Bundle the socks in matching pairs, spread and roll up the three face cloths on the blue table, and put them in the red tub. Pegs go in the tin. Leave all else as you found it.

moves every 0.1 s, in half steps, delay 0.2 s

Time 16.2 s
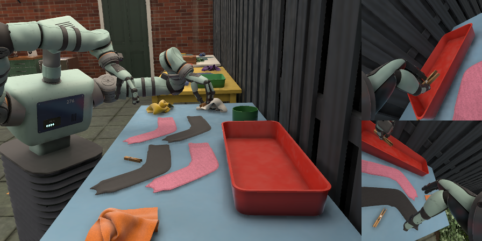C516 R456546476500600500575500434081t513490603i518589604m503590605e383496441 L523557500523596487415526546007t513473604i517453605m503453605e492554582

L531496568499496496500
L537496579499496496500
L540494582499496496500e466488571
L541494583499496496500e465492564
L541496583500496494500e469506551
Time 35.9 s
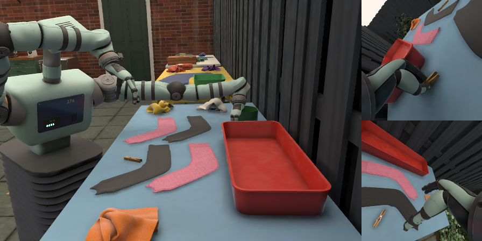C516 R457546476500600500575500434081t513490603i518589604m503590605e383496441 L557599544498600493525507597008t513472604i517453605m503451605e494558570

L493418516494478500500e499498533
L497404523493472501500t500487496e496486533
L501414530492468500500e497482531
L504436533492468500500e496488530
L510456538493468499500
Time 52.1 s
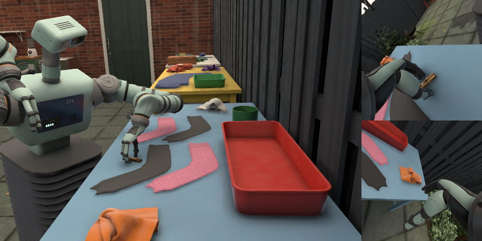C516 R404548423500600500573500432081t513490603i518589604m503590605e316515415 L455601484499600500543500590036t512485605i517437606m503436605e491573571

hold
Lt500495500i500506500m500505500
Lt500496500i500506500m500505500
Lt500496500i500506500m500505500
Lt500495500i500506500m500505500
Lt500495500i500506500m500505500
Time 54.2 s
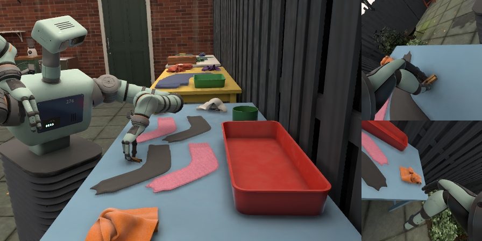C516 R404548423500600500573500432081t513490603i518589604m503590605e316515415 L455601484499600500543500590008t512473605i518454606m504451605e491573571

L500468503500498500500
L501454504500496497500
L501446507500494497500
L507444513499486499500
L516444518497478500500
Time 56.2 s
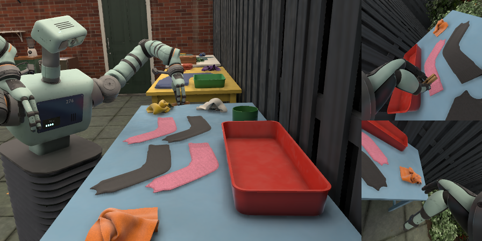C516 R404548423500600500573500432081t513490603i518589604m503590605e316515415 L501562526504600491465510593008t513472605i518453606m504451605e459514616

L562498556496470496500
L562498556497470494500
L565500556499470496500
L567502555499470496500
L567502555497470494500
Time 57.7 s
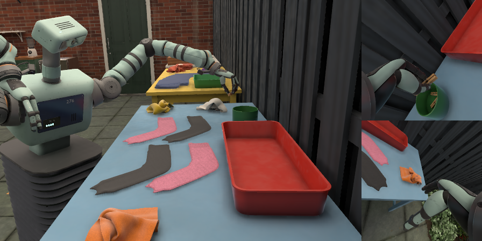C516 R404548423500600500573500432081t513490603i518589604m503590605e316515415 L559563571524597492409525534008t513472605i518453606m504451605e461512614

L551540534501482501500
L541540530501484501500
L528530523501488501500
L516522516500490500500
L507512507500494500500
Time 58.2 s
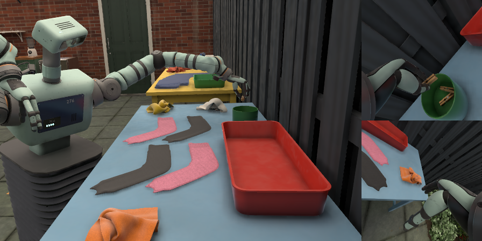C516 R404548424500600500573500432081t513490603i518589604m503590605e316515415 L574572580523597496404523517008t512472605i518453606m504451605e472527613

L499502501
hold
hold
Lt503485495
hold
L494496500
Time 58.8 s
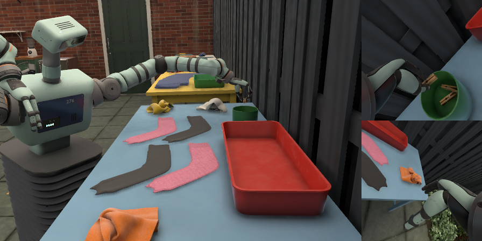C516 R404548424500600500573500432081t513490603i518589604m503590605e316515415 L576575582522597497404523514008t512472605i518453606m504451605e474533613

hold
L494494500
hold
hold
hold
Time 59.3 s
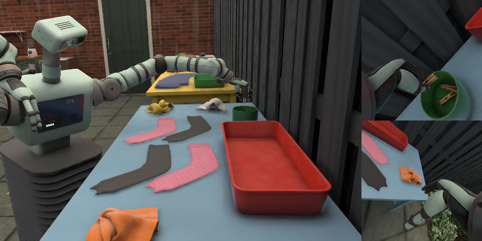C516 R404548424499600500573500432081t513490603i518589604m503590605e316515415 L575575582522597497404523514008t513472605i518453606m504451605e474533613

L496500501
L496506501
L496508501
L497508500
L497508500
L496506501
L496506501
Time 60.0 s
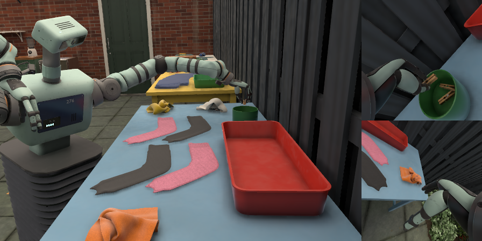C516 R404548424500600500573500432081t513490603i518589604m503590605e316515415 L576577582522597497404523514008t513472605i518453606m504451605e474534613

L496508501
L496508501499500501500
L499506501
L499506501
L496508501
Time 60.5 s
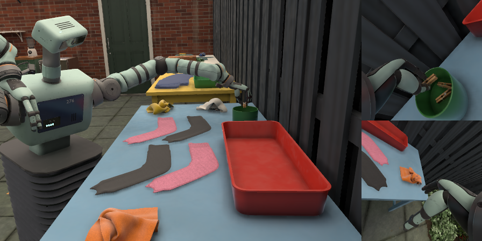C516 R404548424500600500573500432081t513490603i518589604m503590605e316515415 L576580582522598496403522514008t513472605i518453606m504451605e475535614

L494508500
L497506500
L497506500
L497506500501502501500
L496506501
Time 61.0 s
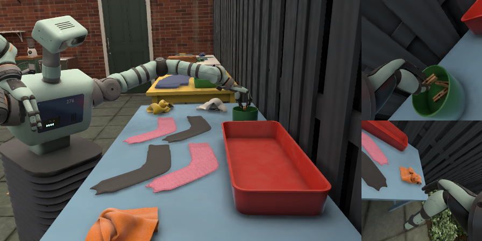C516 R404548424500600500573500432081t513490603i518589604m503590605e316515415 L576583582522598496403522514008t513472605i518453606m504451605e475537614

L496506501500500500500
L496506501
L497506500
L499508501
L499508501
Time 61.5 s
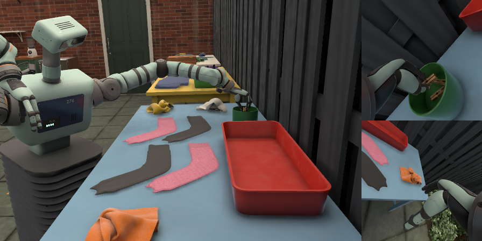C516 R404548424499600500573500432081t513490603i518589604m503590605e316515415 L576586582521598497403521515008t513472605i518453606m504451605e476538614

L497504500
hold
hold
Lt503487496i499509497
Lt501495499i499504499m500501500
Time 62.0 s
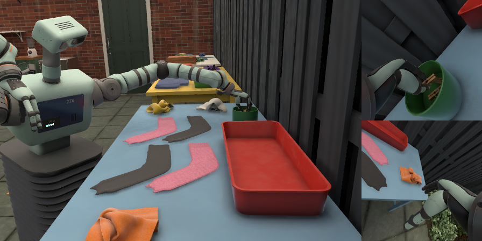C516 R404548424499600500573500432081t513490603i518589604m503590605e316515415 L576589582521598497403521515008t513472605i518453606m504451605e476540614

Lt500501500i500499500m500499500
Lm500499500
Lt500502500i500499500m500498500
Lt500502500i500498500m500497500
Lt500505500i500494500m500495500
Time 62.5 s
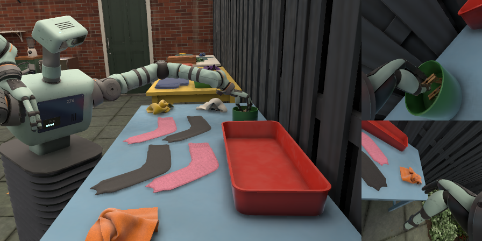C516 R404548424499600500573500432081t513490603i518589604m503590605e316515415 L576589582521598497403521515012t513475605i518451606m504450605e476540614

Lt500509499i500488499m500490500
Li500487499m500490500
Li500491499
Lt500502500
hold
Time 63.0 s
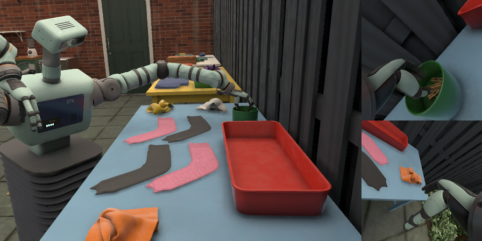C516 R404548424499600500573500432081t513490603i518589604m503590605e316515415 L576589582521598497403521515031t513483604i518439605m503439605e476540614

hold
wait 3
L496482501
L496464501
L494448500500498500500
L493442501
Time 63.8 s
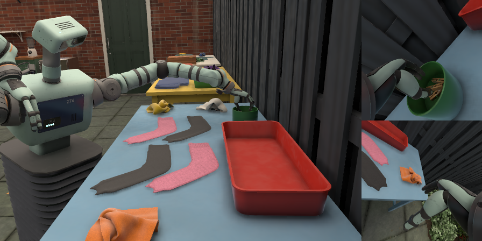C516 R404548424499600500573500432081t513490603i518589604m503590605e316515415 L576587582521598497403521515034t512484604i518437605m503437605e476539614

L496460501e503508500
L497484500e506528503
Le503532506
L496494501t500502500i500498500m500498500e503532506
L492472503500498500500t500508500i500493500m500492500e503518503
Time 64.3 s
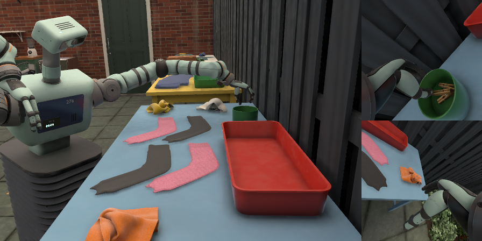C516 R404549423499600500573500432081t513490603i518589604m503590605e316515415 L576578582521598497403521514034t512484604i518437605m503437605e475538614

L486450506500496503500t500509500i500492500m500492500e497494500
L473448513500494503500m500494500e487476507
L459460516501492504500e483500520
L439470521500492506500e480544537
L422474536500492506500e469564548
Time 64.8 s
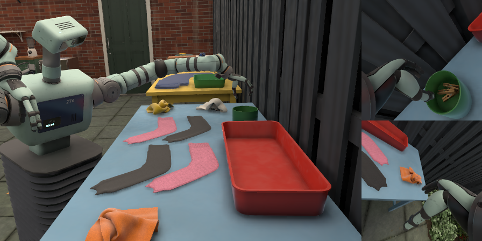C516 R404549423499600500573500432081t513490603i518589604m503590605e316515415 L573569584519598498402519510051t512492604i518429605m503429605e474538616

L414478547500490506500
L410482546501490507500
L412488540503490508500
L421496537501492510500
R497498500 L425504533500492511500
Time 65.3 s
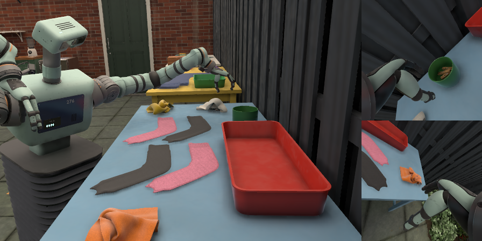C516 R404548424499600500573500432081t513490603i518589604m503590605e316515415 L551564594515599499401515502052t512493604i518429605m503429605e465554628

L427512531500492511500
L427520531499494513500e455510528
L427524528499494513500
L432524526500494511500
L443524520501496510500
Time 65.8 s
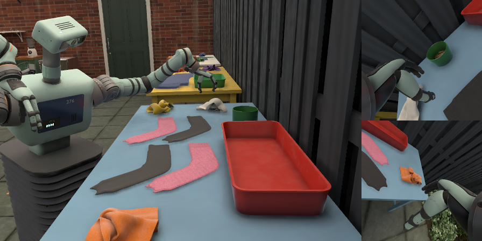C516 R404548424499600500573500432081t513490603i518589604m503590605e316515415 L531567604506600500400506494052t512493604i518429605m503429605e452562637

L458522514500496508500
L469518511499498507500
L480510506
hold
hold
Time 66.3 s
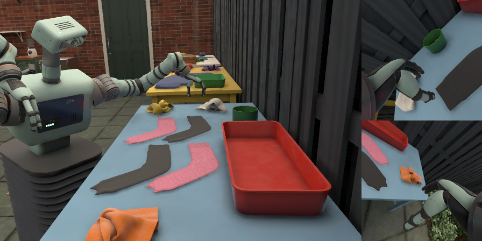C516 R404548424499600500573500432081t513490603i518589604m503590605e316515415 L519573609500600500400500490052t512493604i518429605m503429605e441565641

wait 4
L499498499
hold
hold
hold
L499496499
L500496497 B500500502
L503496494 B500499503
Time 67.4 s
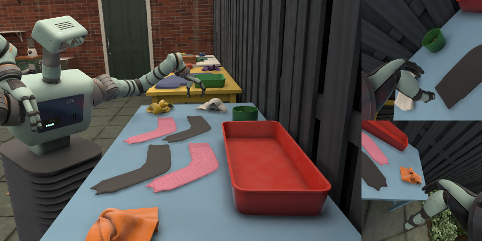C516 R404548424500600500573500432081t513490603i518589604m503590605e316515415 L519574609500600500400500491052t512493604i518429605m503429605e441566642

L504496490500502500500 B499499504
L504496487 B499499506
L506496486500502500500 B499498507
L508496483500504500500 B499498508
L511496480500504500500 B499498510
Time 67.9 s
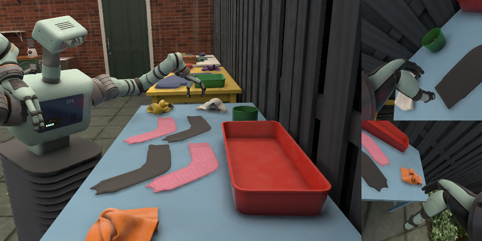C516 R405548424500600500574500433081t513490603i518589604m503590605e318515415 L519574609499600500401499490052t512493604i518429605m503429605e441565642

L514496477499504499500 B499498511
L515496473499506499500 B499497512
L514496472500506500500 B499497514
L517496469501506499500 B498497515
L518496467499506499500 B498496515
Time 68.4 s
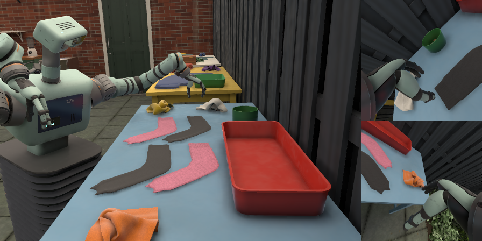C516 R409548426499600500577500436081t513490603i518589604m503590605e321515413 L519574608499600500400499491052t512493604i518429605m503429605e440562643

L520496466499506499500 B498496516
L521496462500508500500 B498496518
L523496460500508500500e534486486 B498496519
L524496459499508499500e535488484 B498495520
L524496456500508497500 B498495520
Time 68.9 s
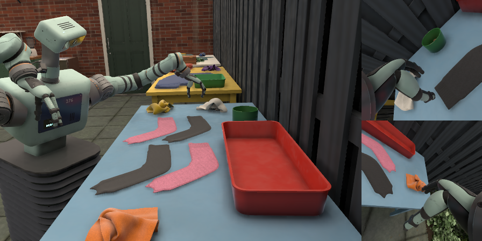C516 R414548428500600500581500441081t513490603i518589604m503590605e327515410 L519574608499600500400499491052t512493604i518429605m503429605e439558645

L525496455501508499500 B498495521
L525496455500510500500 B498495522
L527496453499510499500 B497495522
L527496450499508499500 B497495523
L527494450499510499500 B498495523
